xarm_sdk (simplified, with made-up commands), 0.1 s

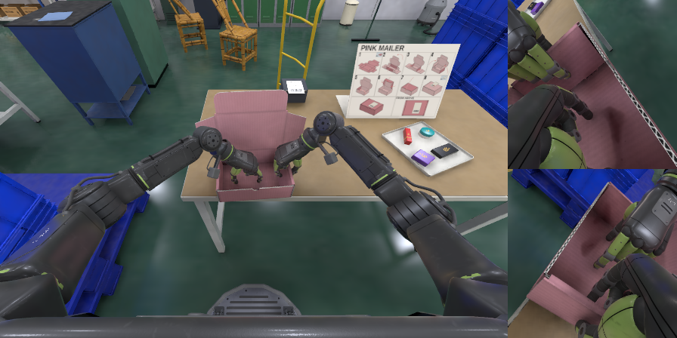R 505 -110 842, 1 -4 -100, -8 100 -4, 12, tips 16 28 124, 16 64 124, 6 45 72, -10 41 63, -21 39 57. L 495 24 817, 1 0 -100, -6 100 0, 43, tips 15 -8 124, 16 -89 125, 6 -44 72, -10 -41 65, -21 -39 58. Base. Head 0 52. Camera 96 1 1394, 61 0 -79, 0 -100 0
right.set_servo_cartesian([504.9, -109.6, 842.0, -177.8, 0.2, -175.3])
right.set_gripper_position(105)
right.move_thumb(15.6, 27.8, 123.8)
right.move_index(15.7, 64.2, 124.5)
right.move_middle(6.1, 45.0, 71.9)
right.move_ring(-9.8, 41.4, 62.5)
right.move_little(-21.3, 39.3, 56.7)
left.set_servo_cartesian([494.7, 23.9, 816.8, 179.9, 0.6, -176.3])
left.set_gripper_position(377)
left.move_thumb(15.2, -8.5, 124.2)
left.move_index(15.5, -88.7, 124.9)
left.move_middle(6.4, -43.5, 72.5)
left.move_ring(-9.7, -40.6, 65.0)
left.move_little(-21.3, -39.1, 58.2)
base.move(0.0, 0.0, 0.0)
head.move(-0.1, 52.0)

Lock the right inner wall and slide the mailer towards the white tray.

right.set_servo_cartesian([506.3, -109.5, 841.6, -177.9, 0.1, -175.3])
right.set_gripper_position(0)
right.move_thumb(16.6, 38.8, 120.8)
right.move_index(16.7, 56.2, 122.5)
right.move_middle(6.1, 43.5, 70.7)
right.move_ring(-9.8, 40.4, 61.5)
right.move_little(-21.0, 39.3, 56.6)
left.set_servo_cartesian([496.0, 23.9, 816.3, 179.9, 0.5, -176.3])
left.set_gripper_position(391)
left.move_thumb(14.9, -6.2, 124.4)
left.move_index(15.3, -87.2, 125.2)
left.move_middle(6.4, -43.6, 71.9)
left.move_ring(-9.8, -40.6, 64.8)
left.move_little(-21.1, -39.1, 58.0)
base.move(-0.1, 0.0, 0.0)
head.move(0.1, 52.0)
